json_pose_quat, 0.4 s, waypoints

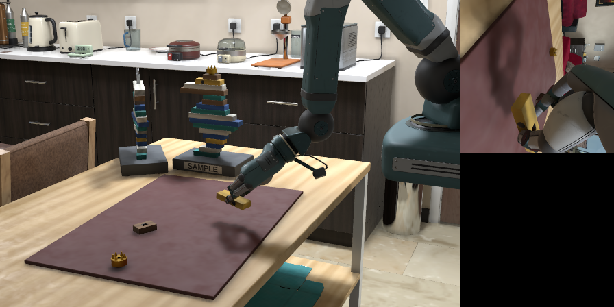R 441 240 67, 67 -15 -72, 22 98 0, 12, tips 15 28 124, 15 65 125, 7 45 64. Base. Camera -113 1377 526, 43 -86 -27, -90 -44 -1
{"arm": {"position": [0.441, 0.240, 0.067], "rotation": [0.369, 0.103, 0.923, -0.042], "gripper": 0.012, "thumb": [0.015, 0.028, 0.124], "index": [0.015, 0.065, 0.125], "middle": [0.007, 0.045, 0.064]}, "base": [0.000, 0.000, 0.000]}

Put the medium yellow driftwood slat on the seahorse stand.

{"arm": {"position": [0.534, 0.211, 0.123], "rotation": [0.364, 0.172, 0.913, -0.068], "gripper": 0.000, "thumb": [0.016, 0.048, 0.118], "index": [0.018, 0.045, 0.118], "middle": [0.007, 0.045, 0.063]}}
